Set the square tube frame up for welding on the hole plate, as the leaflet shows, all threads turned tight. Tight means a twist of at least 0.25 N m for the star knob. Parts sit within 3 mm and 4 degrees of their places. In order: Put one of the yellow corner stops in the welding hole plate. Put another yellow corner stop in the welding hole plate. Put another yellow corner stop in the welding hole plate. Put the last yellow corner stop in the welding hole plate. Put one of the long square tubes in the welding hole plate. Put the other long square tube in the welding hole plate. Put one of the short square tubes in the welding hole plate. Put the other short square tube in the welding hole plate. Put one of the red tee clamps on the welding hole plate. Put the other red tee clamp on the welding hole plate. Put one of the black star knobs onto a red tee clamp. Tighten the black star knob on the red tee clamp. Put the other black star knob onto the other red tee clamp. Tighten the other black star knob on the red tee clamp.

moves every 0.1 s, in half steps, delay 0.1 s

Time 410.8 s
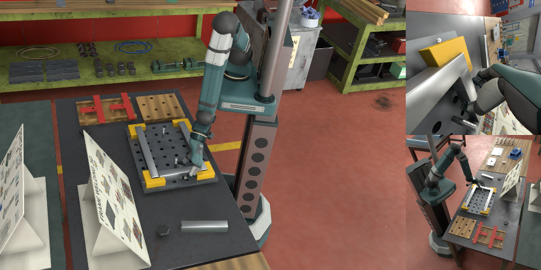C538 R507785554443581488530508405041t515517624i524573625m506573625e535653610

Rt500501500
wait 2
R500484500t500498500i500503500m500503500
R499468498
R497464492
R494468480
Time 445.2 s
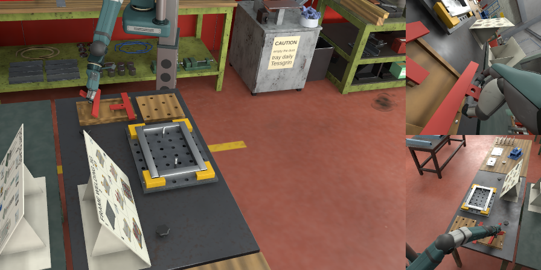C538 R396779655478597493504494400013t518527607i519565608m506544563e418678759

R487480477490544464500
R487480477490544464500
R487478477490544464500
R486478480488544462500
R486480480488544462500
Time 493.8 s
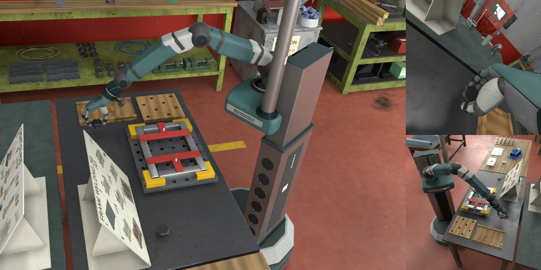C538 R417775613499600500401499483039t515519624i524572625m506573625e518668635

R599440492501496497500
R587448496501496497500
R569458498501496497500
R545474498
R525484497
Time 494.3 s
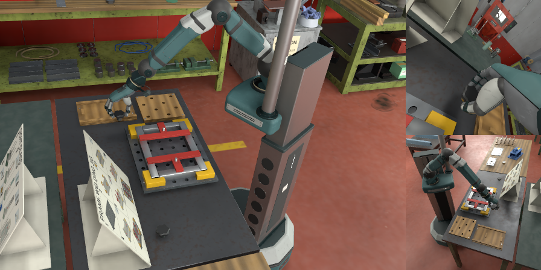C538 R440761613499600500402499479039t515519624i524572625m506573625e532649636

R511492498
hold
hold
R500500500
B499500501
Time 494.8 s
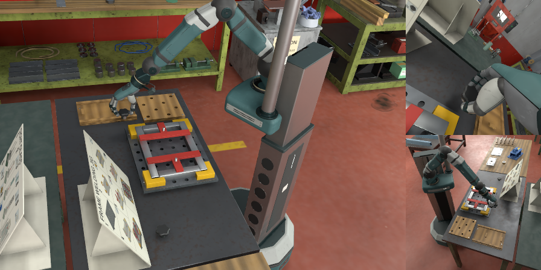C538 R442760612500600500402500479039t515519624i524572625m506573625e533648636

B491500507
B477500518
B462499530
R505496494 B451498540
B444498545
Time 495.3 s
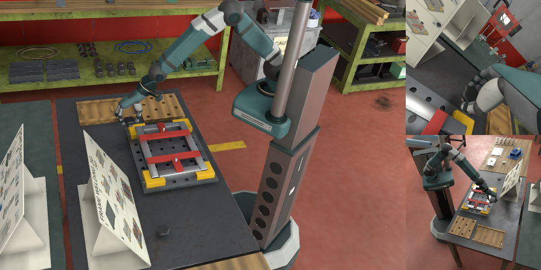C538 R455760590500600500404500472039t515519624i524572625m506573625e544648621

R501498502 B444498544
B449498540
B460499532
B474499519
R496502505
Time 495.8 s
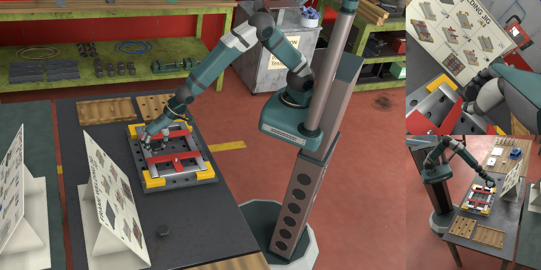C538 R482760558500600500409500459039t515519624i524572625m506573625e566648600

hold
hold
Rt501529492i499486497
hold
hold
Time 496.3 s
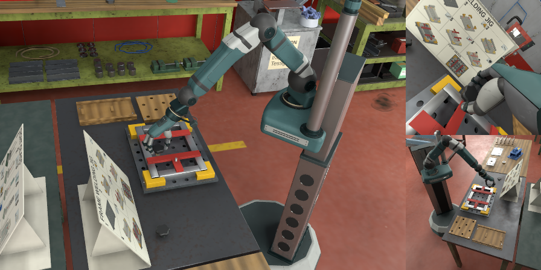C538 R482760558500600500409500459039t515519624i524572625m506573625e566648600

hold
hold
R513504505
R531512513
R551522521
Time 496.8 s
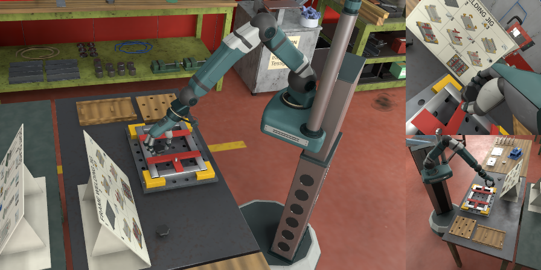C538 R485761559500600500409500460039t515519624i524572625m506573625e567647600

R566528525
R564528526
R552522523500500500500
R535516515
R520508508
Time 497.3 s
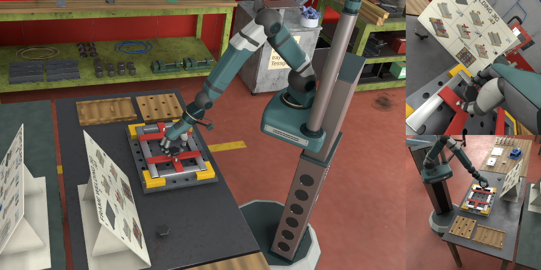C538 R499768565500600500409500459039t515519624i524572625m506573625e571644602

R509504503
hold
hold
hold
R500506500
R500512500501498502500
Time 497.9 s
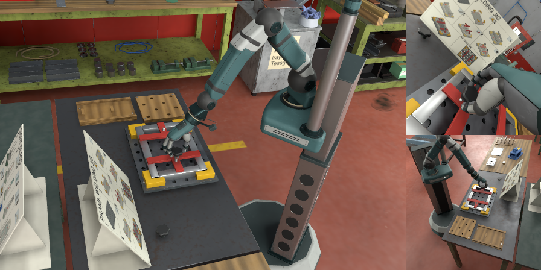C538 R500769565500600500409500459039t515519624i524572625m506573625e571644601

R500514500
R500512500
R501510502
R501510502
hold
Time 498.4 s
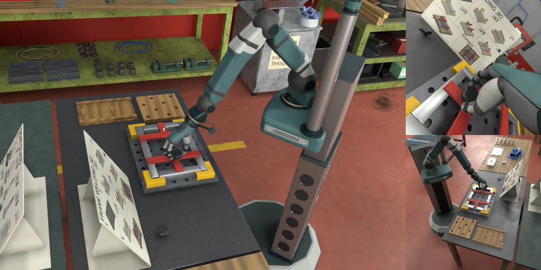C538 R500772565499600500409499458039t515519624i524572625m506573625e569646601

hold
hold
R501502502495508496500
R499500503489516495500
R501500504484524494500
R501500504480530492500
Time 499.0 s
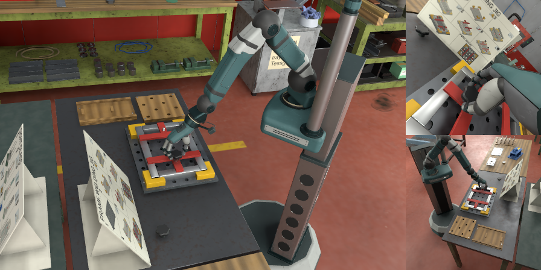C538 R500772565501600495406499465039t514519624i524572625m506573625e569646601

R499502506475536493500
R500502507472538495500t504528492i497486496m500483494
R502502506469538497500
R502502506467538498500
R505502507466536499500
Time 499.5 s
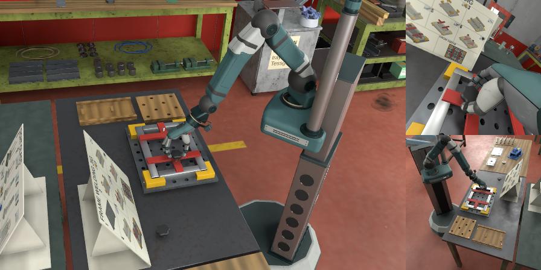C538 R499772566500596471400499497039t515518624i523572625m506573624e568646602

R505502507465534502500t502530492m500485496
R506502505465532505500
R506502505467528505500
R505500504478518503500
hold
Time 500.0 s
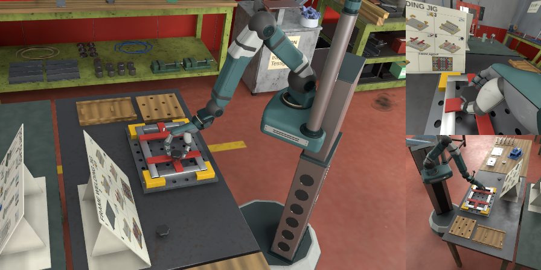C538 R499772566486583447403500525039t516518624i523572625m506572624e565648602

hold
Rt501522495i499489498m500489497
Rt500507499i500496499m500496499
R501498502t500499500i500501500m500501500
Rt500496500i499503500m500503500
Rt500495500i499505500m500505500
Rt499484500i500516500m500517500
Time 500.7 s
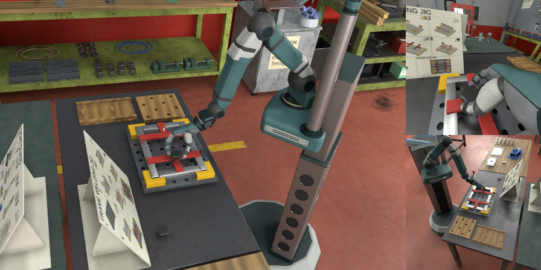C538 R500772566485582445404500527044t516516624i523575626m506575625e565648602

R500498500t500475499i500527499m501528499
Rt500479499i500524499m501528500
Rt500485498i500514499m500517500
Rt500493499i501505499m500506500
Ri501502499m500501500
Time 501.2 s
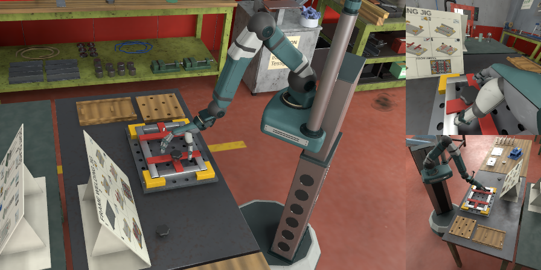C538 R500772566485582445404500527096t515490623i523604625m506606625e565648602

hold
hold
hold
hold
R499500498501498502500
R501498497505494504500
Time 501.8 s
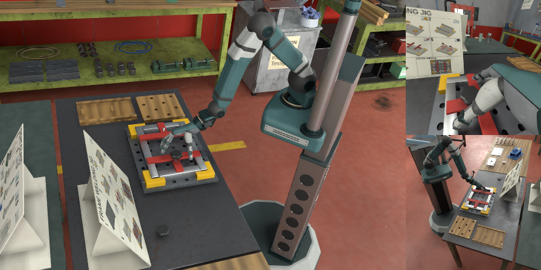C538 R499772566485582445403500526096t516488623i524602626m506606625e565648602

R498496494513486505500
R495494493518480509500
R493492490523474513500
R494492487529470514500
R494490485533466516500
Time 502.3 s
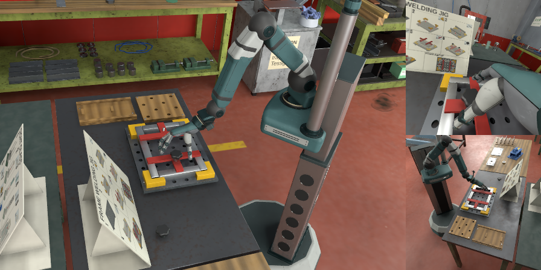C538 R498771564486590459401488506096t516488623i524602626m506606625e566648601

R495492482534464518500
R496492476532464519500
R494494473532464519500
R491494472529468517500
R490498475525472515500
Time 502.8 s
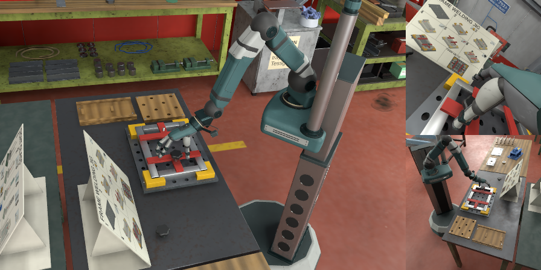C538 R496769560481596481408475469096t516488623i524602626m506606625e568647599

R491498480518480509500
R487498485512488506500
R473496489
R457498493501502502500
R447498505500506500500t498503501
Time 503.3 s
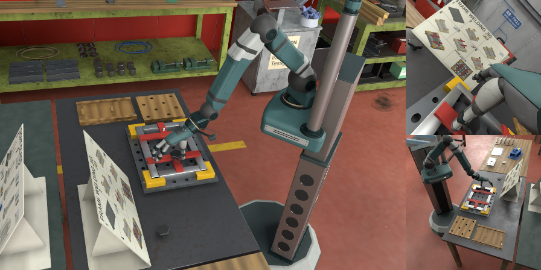C538 R490769556477597489413474458096t522481621i524602626m506606625e566650597

R451498517500506500500t493507503
R463498530499506503500t485510504
R479498541501506502500t475508504
R504500538503504501500t466499501
R530502526t475487496
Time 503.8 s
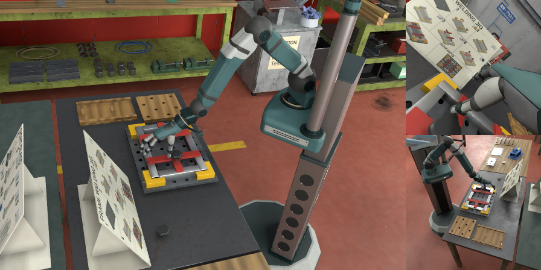C538 R482769566476597490410474465092t516497626i524602626m506606625e563651601

R540498502t487490496
R539498490500496500500t501494499
R534500479500494500500t507496500
R526500467500492500500
R512500458500492500500t511500502
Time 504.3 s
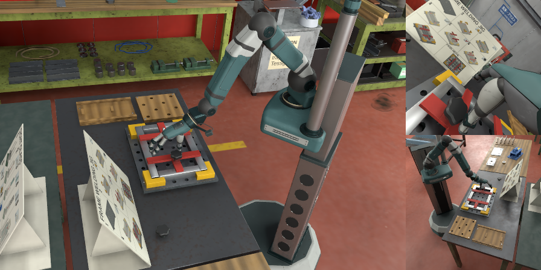C538 R491768563476597490412474461096t504483620i524602626m506606625e566648600

R494502456500494500500t514504504
R473500465t515510505
R460500477t511515506
R453502496498504501500t503518507
R456502513498506501500t497516506
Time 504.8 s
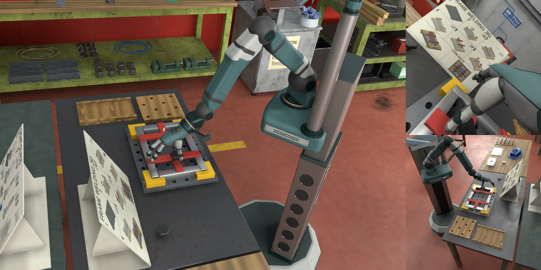C538 R486768555477597489412475459096t530486622i524602626m506606625e565651597

R468502532499506503500
R487502541501506502500t489503502
R507502542500506500500t486497500
R522500536500504500500t485492498
R536500524t487485496
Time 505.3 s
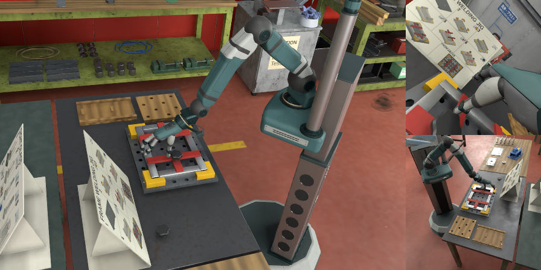C538 R483768564476597490410474464083t517506627i524602626m506606625e563650601

R544502508500498500500t493481495
R541502486502494499500t501480495
R533502470502492499500t505483495
R516502460499494498500t514489498
R498502458497494499500t512497501
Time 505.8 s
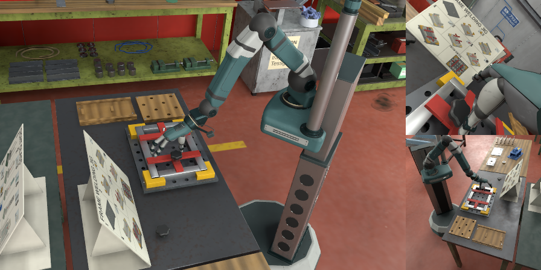C538 R492769560477597490413474459096t505479618i524602626m506606625e566648599

R476500465t514503503
R463500477t510508504
R455502495498504501500t505513506
R455502512498506501500t498515506
R466504528501506502500t495514506
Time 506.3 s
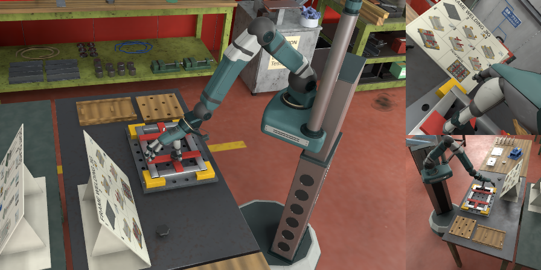C538 R484768556477597489412475460096t534482620i524602626m506606625e564651598

R480504538501506502500t487511505
R499504542501504502500t483503502
R522502536501502502500t483494499
R539502522t484488497
R546502507t484482495
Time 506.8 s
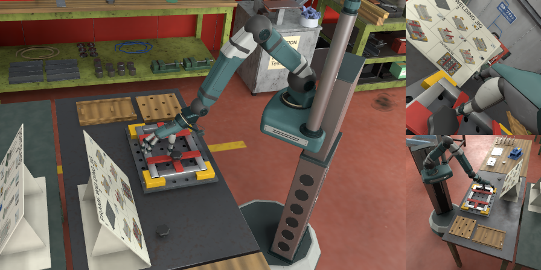C538 R484769566475596490410474464084t513505626i524602626m506606625e564650601

R545504488502494499500t493479494
R537502472500492500500t500481494
R520502462499492498500t509487497
R502502457499494498500t513494500
R482500464t512501502
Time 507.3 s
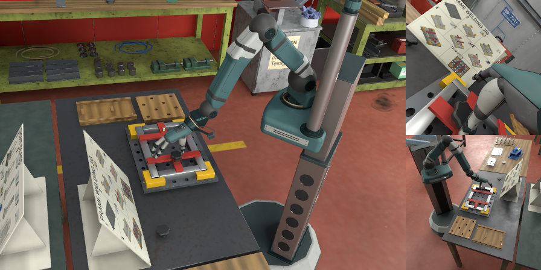C538 R492769559477597490413475458096t505476617i524602626m506606625e566649598

R468500471498498501500t512506504
R471502483t507512506
Rt503518509
Rt497521509
R496502498t495520507
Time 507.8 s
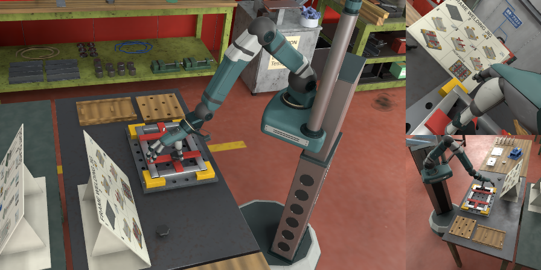C538 R488769555477597489413475458096t526480620i524602626m506606625e565651597

Rt493517505
Rt490512503
Rt488507502
Rt486502500
R499502498t484499499
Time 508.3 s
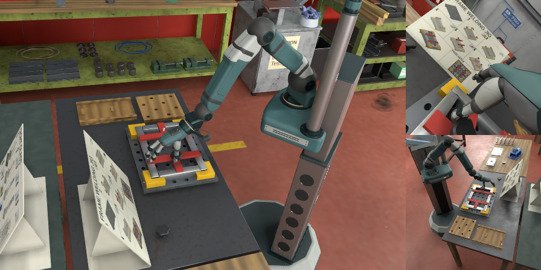C538 R487769555477597489413474458091t523499626i524602626m506606625e565651597

R486502505500502500500t484497498
R470502513500504500500t484494497
R470502528500506500500t484491496
R480500538500506500500t489488496
R498500543500506500500t494487496
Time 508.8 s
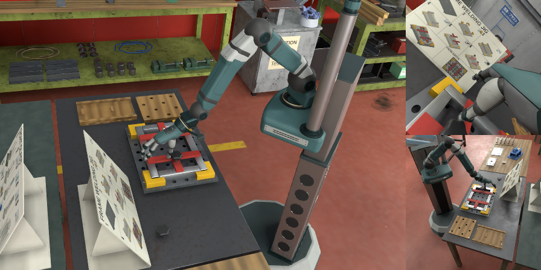C538 R481769560476597489411474462091t507498624i524602625m506606625e562652599

R514500541500506500500t499488497
R528502530t502491497
R536502517500500500500t504492498
R538500496502496499500t507495499
R534500479500494500500t509496500
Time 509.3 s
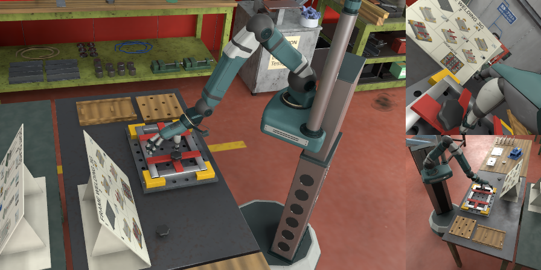C538 R488769565476597490411474463096t503486620i524602625m506606625e565649601

R522500465500492500500t511499501
R506500459500492500500t512503503
R486502461t511507504
R468500468t509512506
R457500483t506515506
